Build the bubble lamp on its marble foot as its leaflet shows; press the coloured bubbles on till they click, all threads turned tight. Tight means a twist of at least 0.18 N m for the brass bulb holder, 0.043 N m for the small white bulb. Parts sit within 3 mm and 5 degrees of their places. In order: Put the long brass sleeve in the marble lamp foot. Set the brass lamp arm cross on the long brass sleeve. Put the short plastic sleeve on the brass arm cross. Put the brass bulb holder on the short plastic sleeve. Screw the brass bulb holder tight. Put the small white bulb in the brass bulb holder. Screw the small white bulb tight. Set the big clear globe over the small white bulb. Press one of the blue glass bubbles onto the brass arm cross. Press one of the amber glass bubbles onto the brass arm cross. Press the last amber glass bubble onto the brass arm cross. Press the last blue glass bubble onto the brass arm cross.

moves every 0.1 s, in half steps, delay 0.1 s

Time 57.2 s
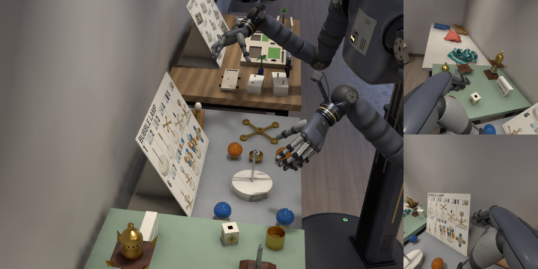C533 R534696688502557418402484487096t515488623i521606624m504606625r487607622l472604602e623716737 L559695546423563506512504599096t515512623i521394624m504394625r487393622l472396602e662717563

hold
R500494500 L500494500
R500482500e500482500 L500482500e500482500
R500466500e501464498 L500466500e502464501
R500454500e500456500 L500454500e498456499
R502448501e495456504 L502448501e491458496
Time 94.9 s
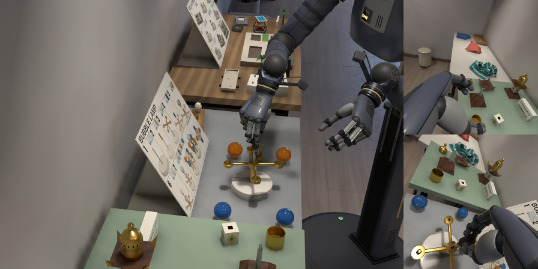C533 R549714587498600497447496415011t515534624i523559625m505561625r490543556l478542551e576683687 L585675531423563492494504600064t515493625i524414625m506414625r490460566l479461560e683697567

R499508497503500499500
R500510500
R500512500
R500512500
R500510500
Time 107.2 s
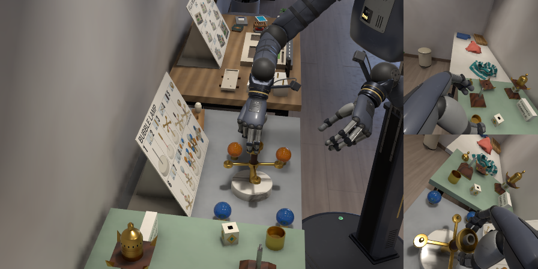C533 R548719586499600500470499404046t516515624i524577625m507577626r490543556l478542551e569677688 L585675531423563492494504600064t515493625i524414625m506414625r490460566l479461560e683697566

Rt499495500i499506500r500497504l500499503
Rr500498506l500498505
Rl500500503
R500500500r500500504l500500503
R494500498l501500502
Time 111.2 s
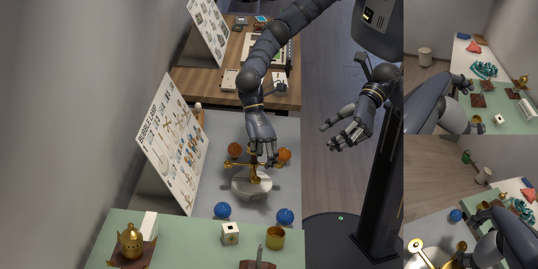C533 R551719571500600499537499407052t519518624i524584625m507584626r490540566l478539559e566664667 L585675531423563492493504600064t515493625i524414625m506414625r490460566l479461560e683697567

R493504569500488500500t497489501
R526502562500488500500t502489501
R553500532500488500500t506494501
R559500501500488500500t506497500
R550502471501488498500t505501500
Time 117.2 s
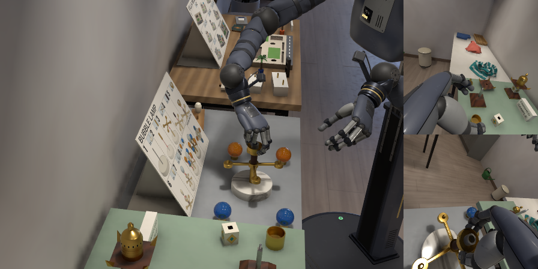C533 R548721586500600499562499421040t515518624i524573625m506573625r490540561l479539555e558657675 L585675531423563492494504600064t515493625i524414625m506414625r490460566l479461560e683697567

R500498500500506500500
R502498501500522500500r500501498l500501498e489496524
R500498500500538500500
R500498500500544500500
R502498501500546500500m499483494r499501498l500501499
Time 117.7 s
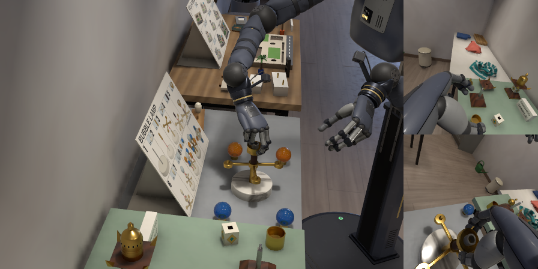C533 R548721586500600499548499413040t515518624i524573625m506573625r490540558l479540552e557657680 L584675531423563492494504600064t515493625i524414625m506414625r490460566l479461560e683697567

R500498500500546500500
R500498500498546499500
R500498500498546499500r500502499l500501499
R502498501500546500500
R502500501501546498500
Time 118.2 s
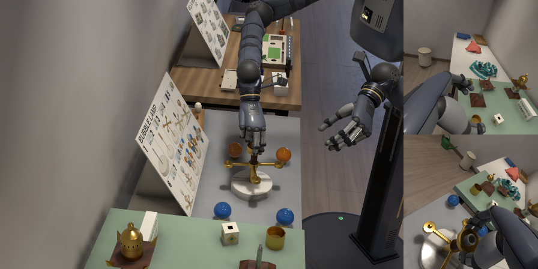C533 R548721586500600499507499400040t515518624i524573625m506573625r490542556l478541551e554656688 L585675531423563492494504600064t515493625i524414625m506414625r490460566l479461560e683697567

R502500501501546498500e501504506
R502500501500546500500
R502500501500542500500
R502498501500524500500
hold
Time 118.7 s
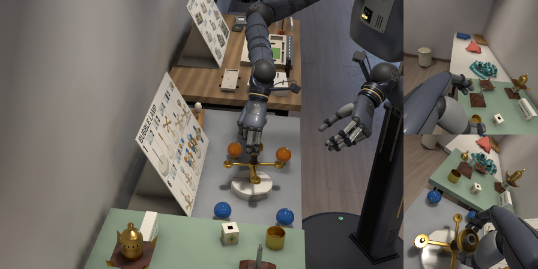C533 R548721586500600499466499406040t515518624i524573625m506573625r490543556l478542551e555658689 L585675531423563492494504600064t515493625i524414625m506414625r490460566l479461560e683697567

hold
R502500501501522498500
R502500501501544498500
R502498501500552500500
R502500501500552500500
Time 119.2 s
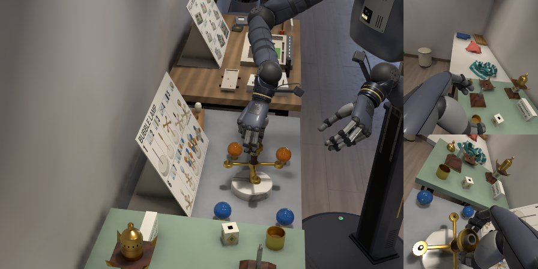C533 R548720586500600499448499414040t515518624i524573625m506573625r490543556l478542551e557661688 L584675531423563492494504600064t515493625i524414625m506414625r490460566l479461560e683697567

R503500499500552500500e519518472
R504500501500548500500
R504500501500530500500
R503498499503512499500
hold
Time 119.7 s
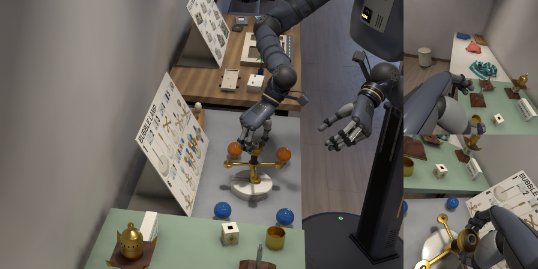C533 R548720586500600498418499443040t514518624i524573625m506573625r490543556l478542551e562666682 L584675531423563492494504600064t515493625i524414625m506414625r490460566l479461560e683697567

hold
R503500502500520500500
R503500502500542500500
R503500499501552498500
R503500499501552498500e521508457
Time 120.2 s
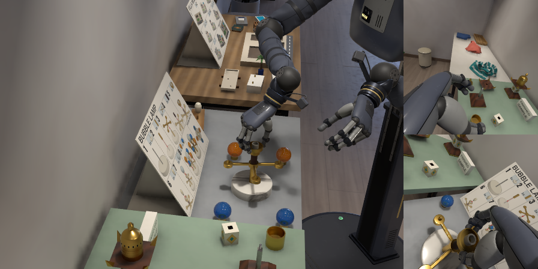C533 R548720586500600499409499458040t515518624i524573625m506573625r490543556l478542551e564668679 L584675531423563492494504600064t515493625i524414625m506414625r490460566l479461560e683697567

R504498501500552500500
R504500501500548500500e518498457
R504500501501530498500
hold
R504498501500502500500
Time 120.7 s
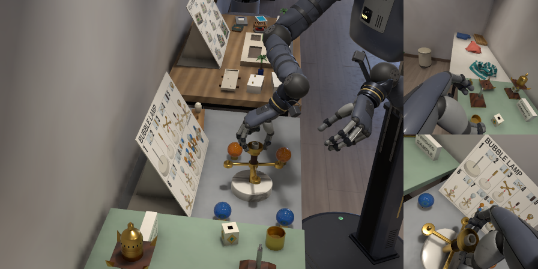C533 R548721586500600499400500499040t514518624i524573625m506573625r490543556l478542551e569669669 L584675531423563492494504600064t515493625i524414625m506414625r490460566l479461560e683697567

hold
hold
R504500501501520498500e499484476
R504500501501542498500e502472456
R504500501501550498500e507468449
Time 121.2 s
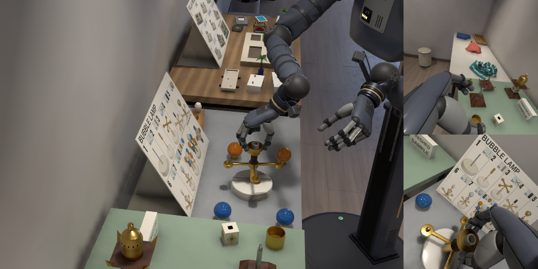C533 R548721586500600499400500506040t515518624i524573625m506573625r490543556l478542551e569668667 L584675532423563492494504600064t515493625i524414625m506414625r490460566l479461560e683697567

R504498501501548498500e509470453
R504498501501530498500t504534490i497482496m501482494
hold
hold
R502498501500500500500
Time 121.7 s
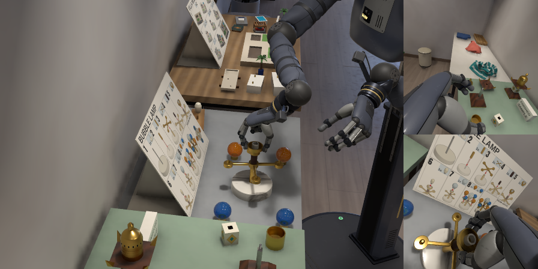C533 R548720586500600499407500537040t515518624i524573625m507574625r490543556l478542551e571662658 L584675531423563492494504600064t515493625i524414625m506414625r490460566l479461560e683697567

hold
hold
hold
R502500501500500500500
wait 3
Rt503532491i497483496m499483495
Rt501516497i499492498m499492498
Rt500499500i501500500m501500500
Rt500498500i500501500m500501500
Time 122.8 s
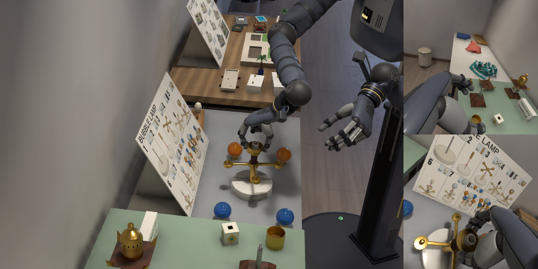C533 R548720586499600499407500537041t515517624i524574625m507574626r490543556l478542551e571662658 L584675531423563492494504600064t515493625i524414625m506414625r490460566l479461560e683697567

Rt500497500i500502500m500502500
Rt500497500i499503500m500503500
R500500500t500493500i499508500m500508500r500498502l500499502
Rt500496500r500499504l500499503
Ri500503500m499503500r500497505l501498506
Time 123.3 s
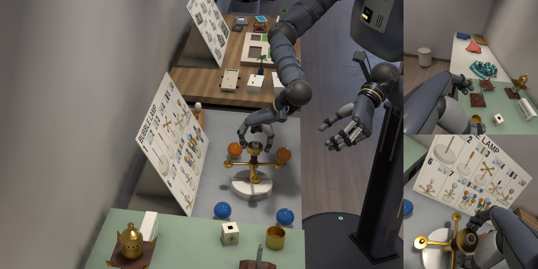C533 R548721587500600499407500537052t515512624i524579626m507579626r490542556l478542551e571662658 L585675531423563492494504600064t515493625i524414625m506414625r490460566l479461560e683697567

Rr500499506l501499504
Rt500501500l500500503
Rr500501503l500500502
Rr500500502
Rr500500502
Rm500500499l500500501
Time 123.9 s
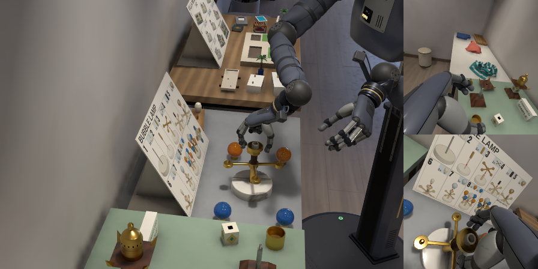C533 R548720587500600499407500537056t515511624i524582626m506582626r490540565l478540558e571662658 L585675531423563492494504600064t515493625i524414625m506414625r490460566l479461560e683697567

R500498500r500500501
R501498498
R502498497500478500500l501499501
R501500498500444500500
R501500503500424500500
R501500503498418499500e452484569
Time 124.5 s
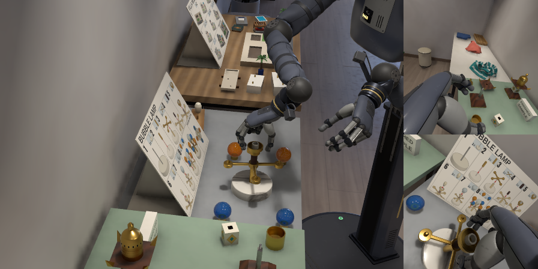C533 R548720586500600499401500511056t515511624i524582626m506582625r490540566l479539560e568662662 L585675531423563492494504600064t515493625i524414625m506414625r490460566l479461560e683697567

R499500502498418499500
R500500500500418500500
R501500498500418500500e467472557
R500500500500418500500
R499498502498418499500e473464545
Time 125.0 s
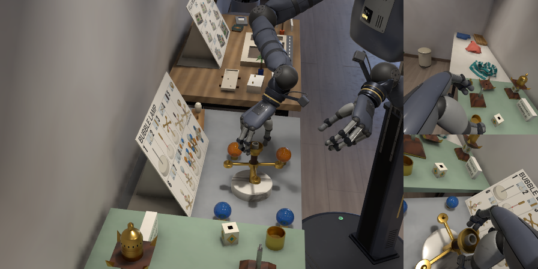C533 R549720586500600500422500437056t515511624i524582626m506582625r490540566l479539560e557657680 L585675531423563492494504600064t515493625i524414625m506414625r490460566l479461560e683697567

R499500502498418499500
R498498499497440501500
hold
hold
R500500500501500498500
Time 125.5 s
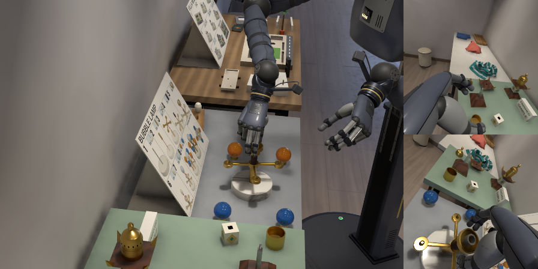C533 R548720586500600499463499407056t515511624i524582626m506582625r490540566l479539560e552649687 L584675531423563492494504600064t515493625i524414625m506414625r490460566l479461560e683697567

hold
hold
Rt500501500
Rt500505500i500495500m500495500
hold
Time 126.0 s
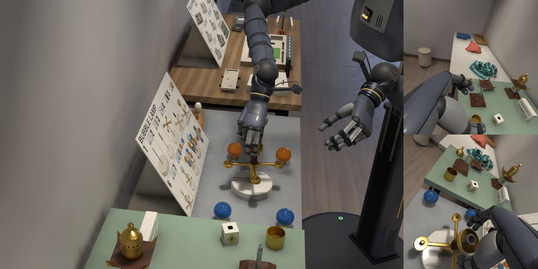C533 R548720586500600499463499407055t515512624i524582626m506582625r490540566l479539560e552649686 L585675532423563492494504600064t515493625i524414625m506414625r490460566l479461560e683697567

Rt500505500i500495500m500495500
Rt500504500i500495500m500496500
Rt500499500i500495500m500496500
Ri500494500m500496500
Rt500508499i500496499m500497499
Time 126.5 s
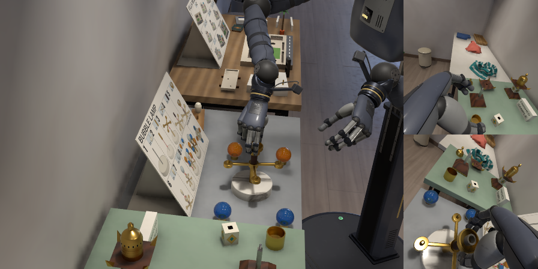C533 R548720586500600499463499407045t515515624i524574626m506575625r490540566l479539560e552649686 L585675531423563492494504600064t515493625i524414625m506414625r490460566l479461560e683697567

Rt501522496i499491498m500492498r500500497l500500498
Rt502533491i498485496m499486495
Rt503534490i498484496m499485495r500500497l501500497
Rt502534490i498481495m499483494r500500497
Rr500500497l501501497
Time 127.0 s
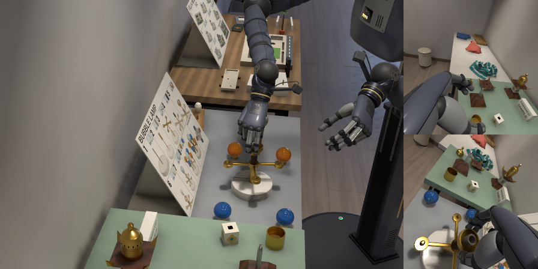C533 R549720586500600499463500407040t516519624i524573625m506574625r490540563l479539557e552649686 L585675532423563492494504600064t515493625i524414625m506414625r490460566l479461560e683697567

Rr500500497
Rm500483495r500500497l500500498
Rl500500498
R499500502500508500500r500501497l500500498
R499500502500522500500e504508498
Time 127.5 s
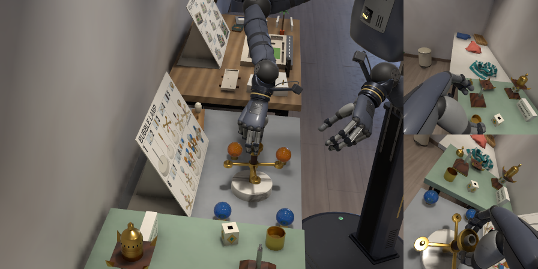C533 R549720586500600500462500408040t515518624i524572625m506574625r490540559l479540553e552649686 L585675531423563492494504600064t515493625i524414625m506414625r490460566l479461560e683697567

R499500502500532500500
R499500502499536502500r499501499l500501499
R499500502499526502500
hold
R499500502500502500500r500502499l500501499
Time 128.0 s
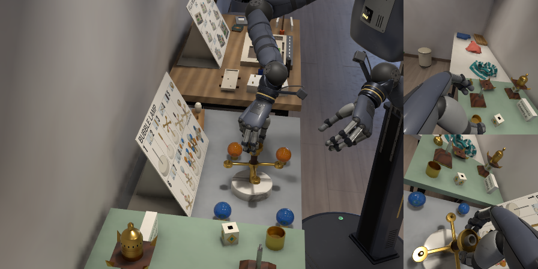C533 R549720586500600499440499420040t514518624i524572625m506574625r490542556l478541551e554653685 L585675531423563492494504600064t515493625i524414625m506414625r490460566l479461560e683697567

hold
hold
R499500502500510500500
R499500502500526500500
R499500502500536500500t505534489m500483494e508512484
R501500503500538500500
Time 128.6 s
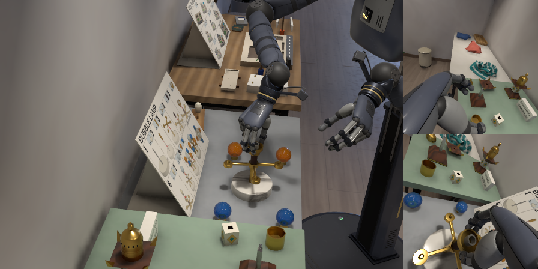C533 R549720586500600499433500426040t514518624i525572625m506574625r490543556l478542551e555654684 L585675531423563492494504600064t515493625i524414625m506414625r490460566l479461560e683697567

R501500503500528500500
R501500503500514500500
hold
hold
R501500503500516500500
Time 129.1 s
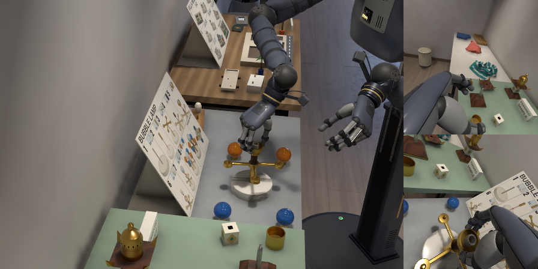C533 R548720586500600499419499441039t514519624i525572625m507574625r490543556l478542551e556656680 L585675531423563492494504600064t515493625i524414625m506414625r490460566l479461560e683697567

R501500503500532500500
R501502503500538500500
R502502501500536500500e513506473
R501500503501524498500t506533490m499482494
hold
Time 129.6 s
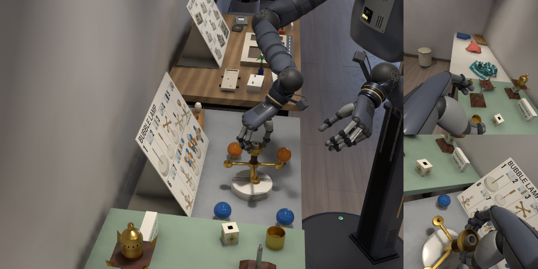C533 R548720586500600499407499464039t514519624i525572625m507574625r490543556l478542551e559659675 L585675531423563492494504600064t515493625i524414625m506414625r490460566l479461560e683697567

hold
hold
R502502501500520500500
R502502501500538500500
R503500502500530500500
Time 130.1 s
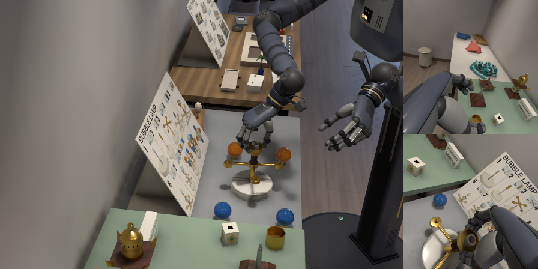C533 R548720586500600499404500473039t515519624i525572625m507574625r490543556l478542551e560659673 L585675531423563492494504600064t515493625i524414625m506414625r490460566l479461560e683697567

hold
Rt508533490i496482495
hold
R502502504501504498500
R503502502501522498500
